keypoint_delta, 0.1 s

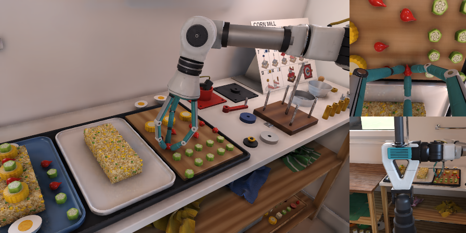R 21 427 572, -16 98 -12, 13 -10 -99, 14, tips 0 -13 199, 12 7 200, -11 6 200. Camera 458, 4 51 86, 100 -9 0

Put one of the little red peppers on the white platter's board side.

R497476498498499495497500504t500501500i499499499m502499499
